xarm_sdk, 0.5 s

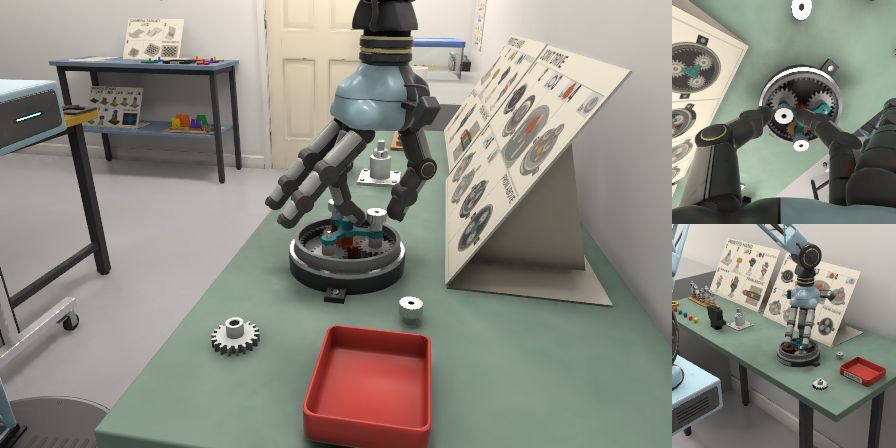R 687 42 87, -1 -1 -100, -90 -44 1, 32, tips 0 -29 176, 30 125 157, 0 26 178, -30 125 157. Camera 681 -533 313, -7 91 -40, 100 8 1
arm.set_servo_cartesian([686.7, 41.7, 87.0, 179.2, -0.1, -64.1])
arm.set_gripper_position(176)
arm.move_thumb(0.0, -28.6, 175.7)
arm.move_index(30.3, 125.0, 156.5)
arm.move_middle(0.0, 26.3, 178.0)
arm.move_ring(-30.3, 124.5, 157.0)

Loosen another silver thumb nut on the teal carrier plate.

arm.set_servo_cartesian([686.7, 42.2, 87.2, 179.4, 0.0, -53.7])
arm.set_gripper_position(40)
arm.move_thumb(0.0, -18.2, 173.7)
arm.move_index(30.3, 123.0, 158.5)
arm.move_middle(0.0, 11.7, 174.1)
arm.move_ring(-30.3, 123.7, 157.5)
